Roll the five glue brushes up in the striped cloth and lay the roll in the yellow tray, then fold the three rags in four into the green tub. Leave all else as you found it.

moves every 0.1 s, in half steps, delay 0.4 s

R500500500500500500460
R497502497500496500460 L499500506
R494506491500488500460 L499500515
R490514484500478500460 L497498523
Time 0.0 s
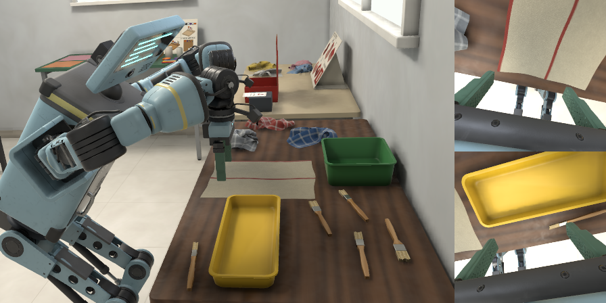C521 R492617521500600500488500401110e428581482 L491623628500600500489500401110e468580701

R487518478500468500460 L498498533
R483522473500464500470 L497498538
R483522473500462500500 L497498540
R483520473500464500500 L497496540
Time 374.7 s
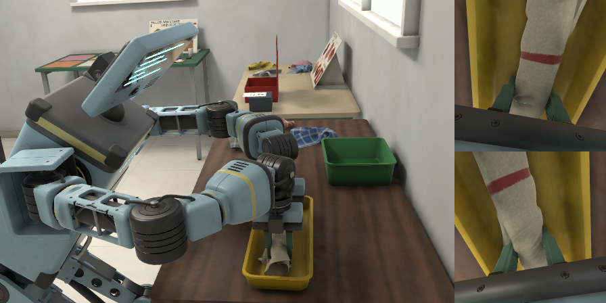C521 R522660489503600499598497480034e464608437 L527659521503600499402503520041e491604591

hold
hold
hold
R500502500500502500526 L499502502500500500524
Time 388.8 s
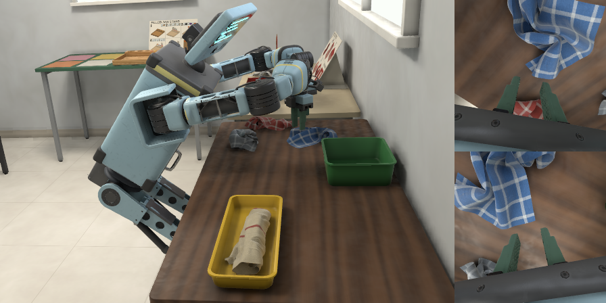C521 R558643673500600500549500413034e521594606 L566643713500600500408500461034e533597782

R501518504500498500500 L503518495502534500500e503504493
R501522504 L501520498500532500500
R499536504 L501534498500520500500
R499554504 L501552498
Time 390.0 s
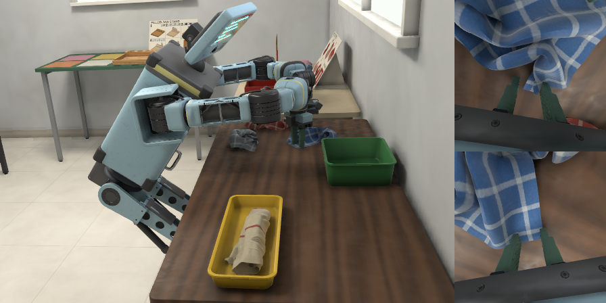C521 R558661676500600500552500415031e523602607 L568660710500600501400500508034e535606780

R500502500 L500502500
R500506500 L500506500
R500508500 L500508500
R500506500 L500508500
R500506500 L500508502
R500508500
hold
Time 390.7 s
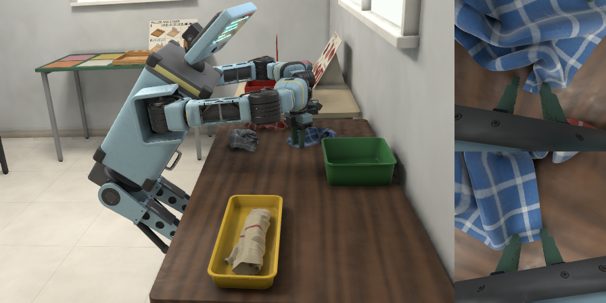C521 R558661676500600500552500415031e523602607 L568661710500600501400500508034e535607780

L500508500500500500500
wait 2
R500508500500498500493 L500508502500500500493
hold
R500506500500500500493 L500506500
L502506500500500500493
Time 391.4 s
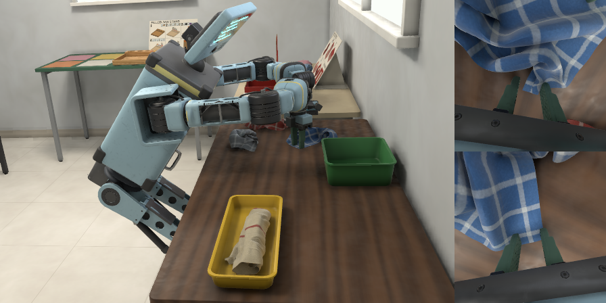C521 R558662676501600500552500415031e523602607 L568661710500600500400500508033e535607781

R500508498499500502493
L502506501500500500493
R500506500500500500496
L502506501501500498495
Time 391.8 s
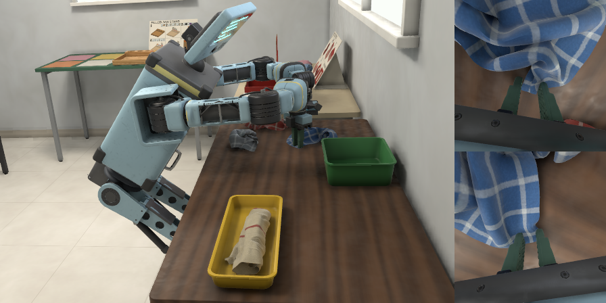C521 R558662676501600500553500415018e523602607 L567661710500600500400500508026e535607781

R500508500500500502497
L502508500500500500497
R500508500500500500497
L500508500500500500497
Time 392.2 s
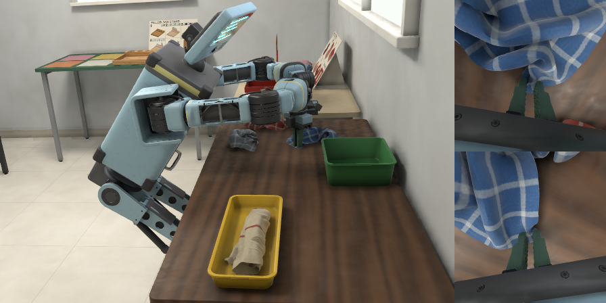C521 R558662676501600500552499415010e523602607 L567661710500600500400500508013e535607781

R500506500500500500497
R500506500499500502504
L500506500
hold
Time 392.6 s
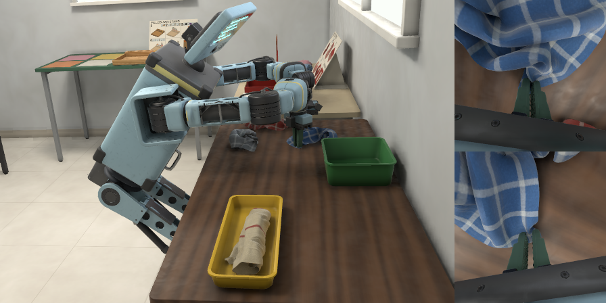C521 R558662676501600500552500415009e523602607 L568661710501600500400501508004e535607781

R500508500 L500508500500500502504
hold
hold
hold
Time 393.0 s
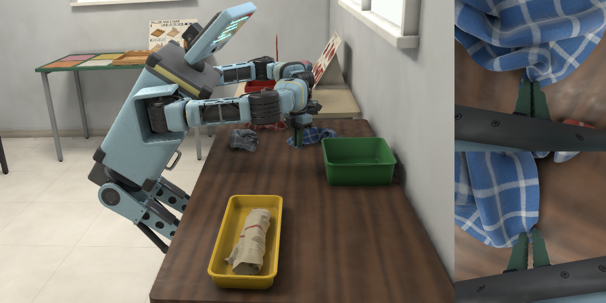C521 R558662676500600500552499415009e523602607 L568661710501600500400501508002e535607781

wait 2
R500494498500504500500 L500494502500492500500
R497482497500506500500 L499482502500486500500
R497466497500508502504 L495468505498478500500
R493460496502512501504 L490460509498474500500
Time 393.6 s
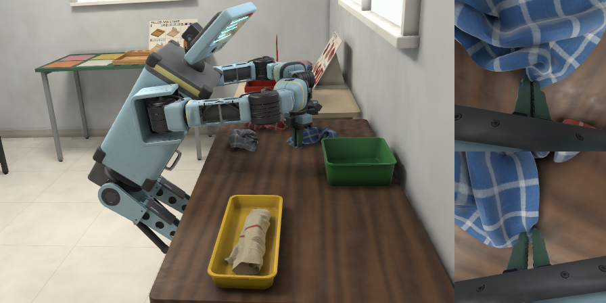C521 R558662676500600500552499415009e523602607 L568661710501600500400501508003e535607780

R493464496500514500500 L492464510500470500500
R493474497500514500504 L494474508500466502500
R496480499500516500500 L492480508500464502500
R495480497500516500500 L492478510500464500500
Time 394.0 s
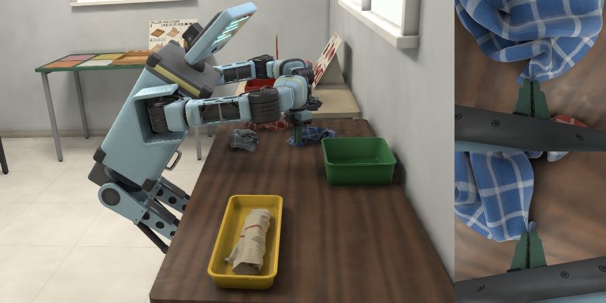C521 R557657675500600500548500412002e523601607 L567656711500600500400500495002e534605781

R493476497500516500500 L490476511500464500500
R493474497500516500500 L490474511500462500500e494480510
R493476496500516500500 L490474511500462500500e493478512
R493476496500516502500e495482497 L491474512500464500500
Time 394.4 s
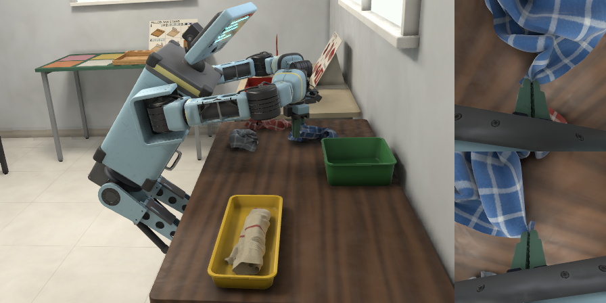C521 R556651675500600500538500407002e522597605 L565650713500600500404500471002e533603783

R493474497500516502500 L489474513500464500500
R493474497500516500500 L490474511500466500500
R493480497500514500500 L492482508500472500500
R496486499500510500500 L495486505500480500500
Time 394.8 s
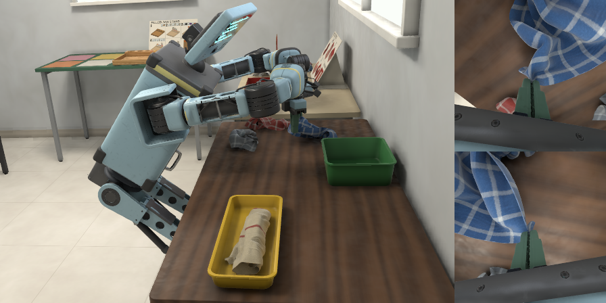C521 R554646674500600500526500404002e521595604 L563645715500600500416500445002e532599786

R498494500 L497492503500490500500
R500498500 L499496502500496500500
L500500500
hold
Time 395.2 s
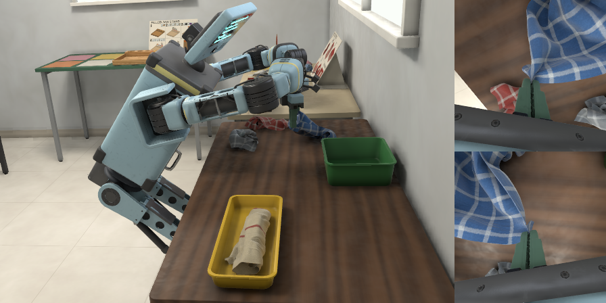C521 R553641673500600500516501401002e520591604 L561640718500600500431500427002e530596788

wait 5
R501480498500504500500 L500478500500494500500
R503454495500508500500 L502454500500488500500
R503424495500510500500 L501426498500482500500
R505408495500512500500e486450511 L501410498500478500500e494450485
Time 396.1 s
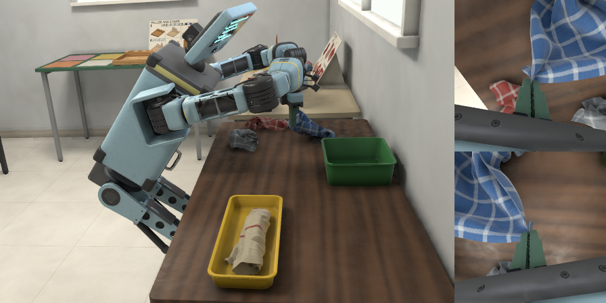C521 R553640673500600500515500401002e520591604 L561639718500600500433500425002e530596789

R506398492498514500500 L501398498500476500500
R504398493498514500500 L501398498500474500500
R504396493500514500500 L503398497500474500500
R506400492500514500500 L501400498500476500500
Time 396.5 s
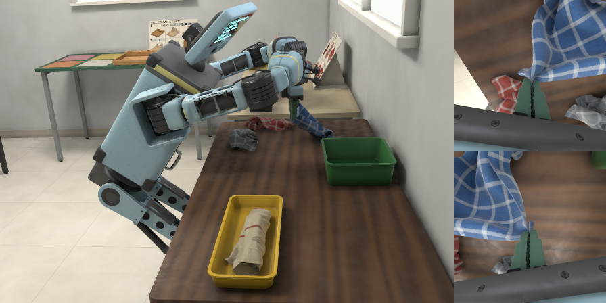C521 R554631673500600501510501401002e519587604 L561630718500600500440500420002e530592787

R506400492500514498500e480448529 L501400498500476500500e486444468
R506402492500514498500e479446534 L501402498500476500500e482442465
R504420493498512500500 L501420498500480500500e480448470
R503444495498508500500 L502444500500486500500e480456478
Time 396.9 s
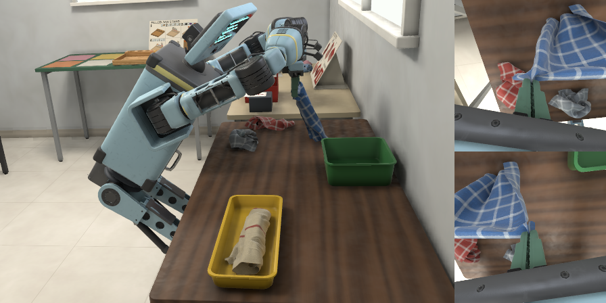C521 R555609671500600500500500400002e516576608 L561608717500600500456500410002e528580782

R503470497 L502472501502492500500
hold
L502500500
hold
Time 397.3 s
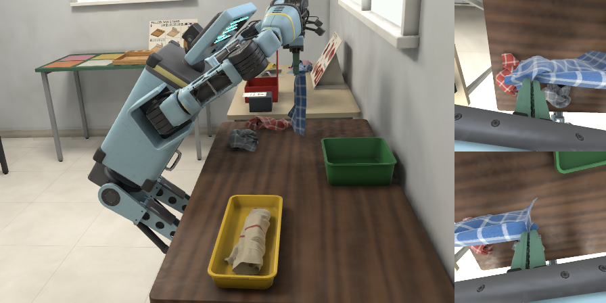C521 R556589670500600500490500401002e512566615 L561588716500600499471499404002e525569775

hold
hold
hold
hold
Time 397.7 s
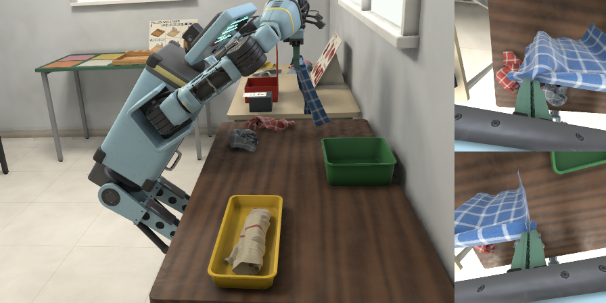C521 R556585669500600500488500401002e511564617 L562584716500600500474500403002e523565773

hold
hold
hold
L500500502
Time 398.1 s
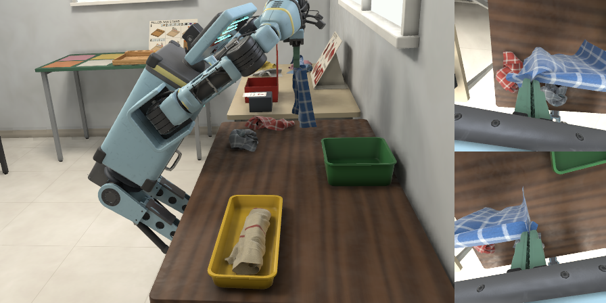C521 R556585669500600500488500401002e511564617 L562584716500600500474500403002e523565773

hold
hold
hold
hold
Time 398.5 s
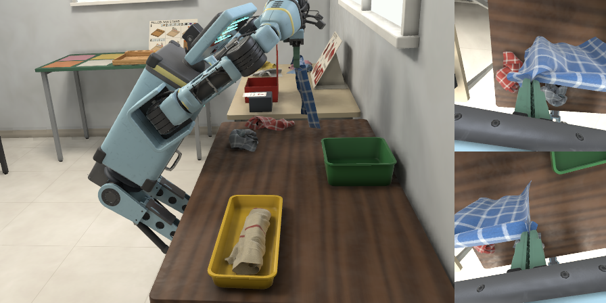C521 R556585669500600500488500401002e511564617 L562584716500600500474500403002e523565773

hold
hold
hold
hold
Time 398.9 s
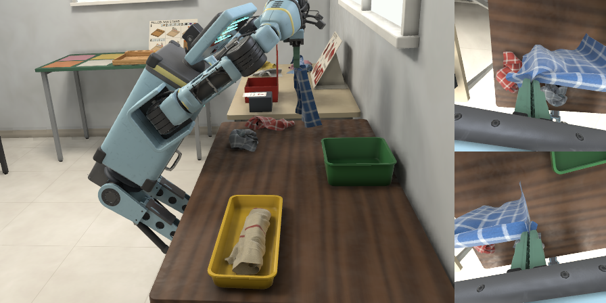C521 R556585669500600500488500401002e511564617 L562584716500600500474500403002e523565773

hold
hold
hold
hold
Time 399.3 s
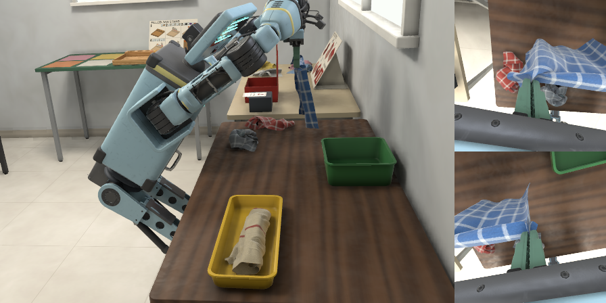C521 R556585669500600500488500401002e511564617 L562584716500600500474500403002e523565773

hold
hold
hold
hold
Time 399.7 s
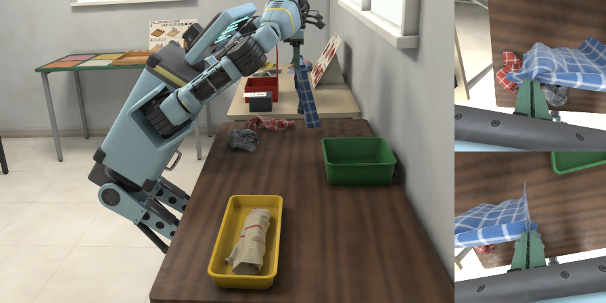C521 R556585669500600500488500401002e511564617 L562584716500600500474500403002e523565773

hold
hold
hold
hold
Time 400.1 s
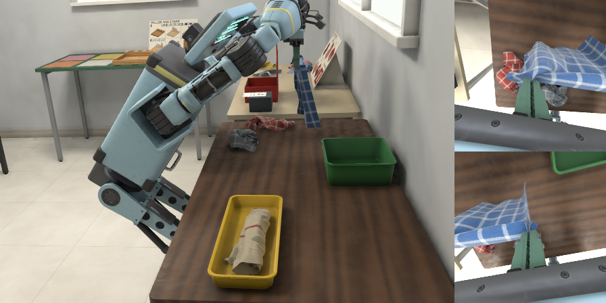C521 R556585669500600500488500401002e511564617 L562584716500600500474500403002e523565773

hold
hold
hold
hold
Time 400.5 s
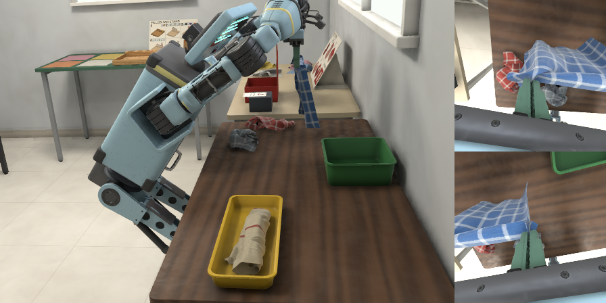C521 R556585669500600500488500401002e511564617 L562584716500600500474500403002e523565773

hold
hold
hold
hold
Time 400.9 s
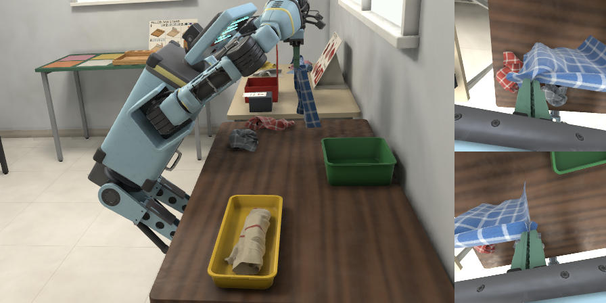C521 R556585669500600500488500401002e511564617 L562584716500600500474500403002e523565773

hold
hold
hold
hold
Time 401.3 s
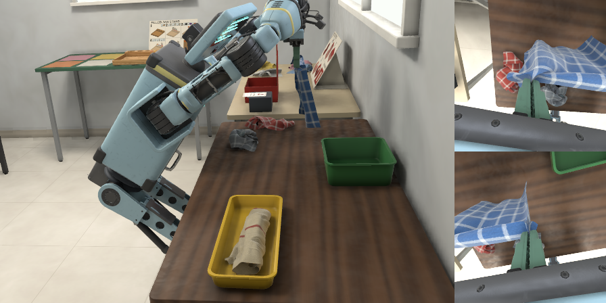C521 R556585669500600500488500401002e511564617 L562584716500600500474500403002e523565773

hold
hold
hold
R485502499 L487504499
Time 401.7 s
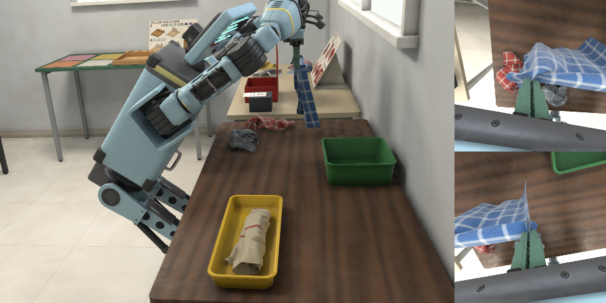C521 R556585669500600500488500401002e511564617 L562584716500600500474500403002e523565773

R471506499 L471506499
R454510497 L454508497
R441512495 L441510495
R437512494500500502500 L437512496e487496530
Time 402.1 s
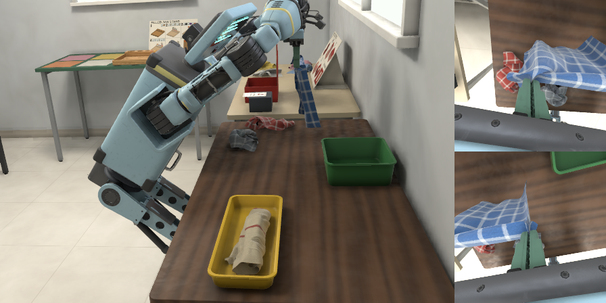C521 R556585669500600500488500401002e511564617 L562584716500600500474500403002e523565773

R435512495 L436512497e484494528
R435512495 L435512495498498500500
R437514494e483496465 L437514494
R443524495e486500466 L443522495
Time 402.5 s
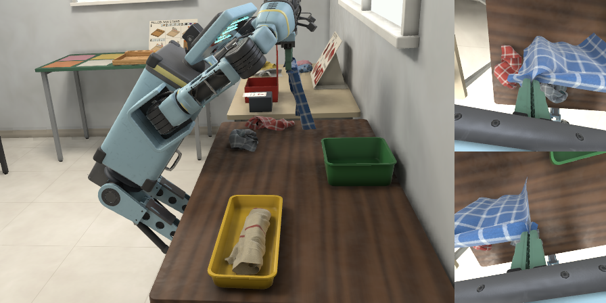C521 R547587669501600499488500401002e510564610 L553586716500600500474500403002e522566778

R453534495e491508469 L454534497
R478546495e501518477 L481546496
R507556496e510526483 L507556496
R528558495e516530490 L528558495
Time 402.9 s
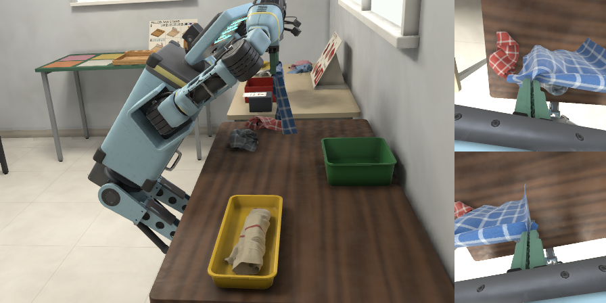C521 R534590668500600500488500401002e507564602 L540589714500600500475500403002e519565783

R536552496e515528494 L536554498
R542548494 L542548496
R546544493 L546544495
R548542493 L548544495
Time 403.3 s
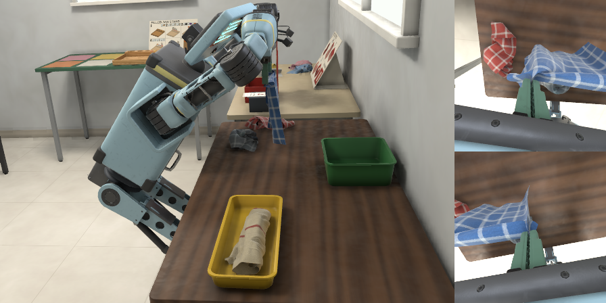C521 R529599667500600500488500401002e507567597 L535598713500600500475500403002e520568786

R548542495 L548542495
R548542495 L548542495
R550540492 L548542495
R550540492 L548542495e511514487
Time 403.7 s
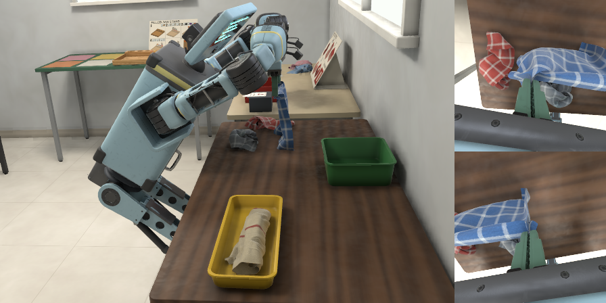C521 R538610666499600500488500401002e511574596 L544609713500600499475499403002e524574785

R552540494 L550540494e512514483
R552538494 L550538494
R552538494e511520512 L550538496502500500500
R552538494e510514514 L550538496
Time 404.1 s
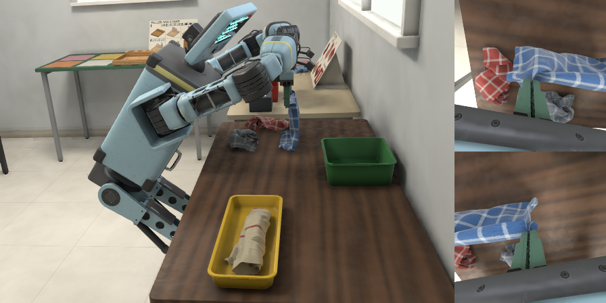C521 R548619664500600500488500401002e514580597 L554618711500600499475499403002e528580783

R552538494 L552538494
R552538492 L552538494
R550536494 L550536494
R542528494 L540530497
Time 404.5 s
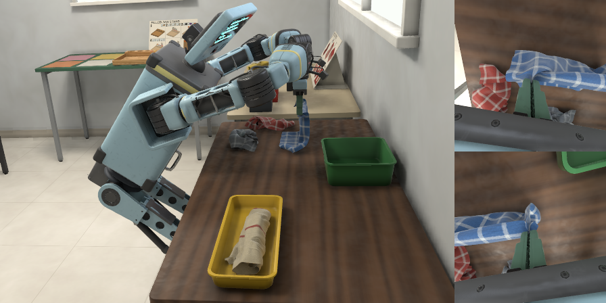C521 R559627663499600500488500401002e517585600 L565627710499600500475500403002e531584779

R530522497 L528520497
R518510496 L514510499
hold
hold
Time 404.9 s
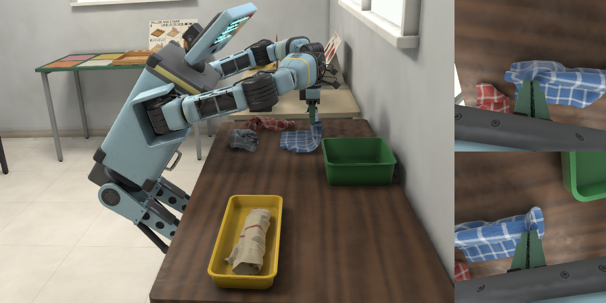C521 R570636662499600500488500401002e520589604 L576635709499600500475500403002e534589773

hold
hold
R489500498 L492500500
R479500497502500500500 L479500499
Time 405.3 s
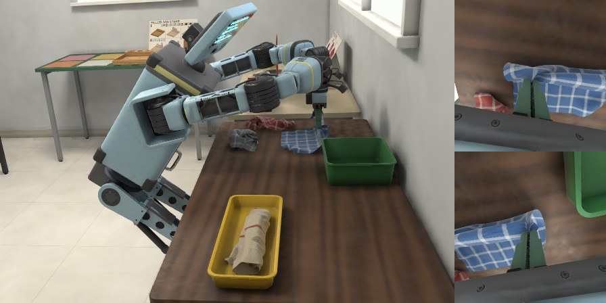C521 R574639661500600500488500401002e521591606 L580638708500600500475500403002e535591771

R466498496 L467500498
R458500496 L458500496e492492520
R456506498 L454506498e491490523
R457510500 L454512498
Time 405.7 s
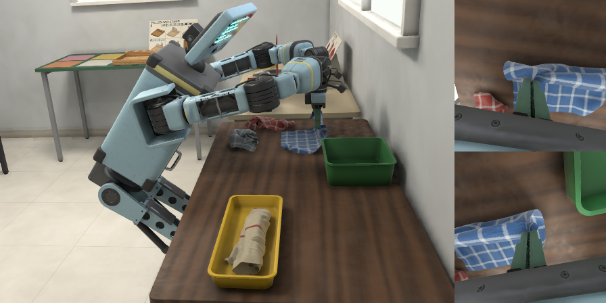C521 R573639661500600500489500401002e521591606 L579638708500600500475500403002e535590771

R457518500e491498478 L457520502
R459524501 L460524503
R462526503 L462526505500500500500
R462528505 L464528504
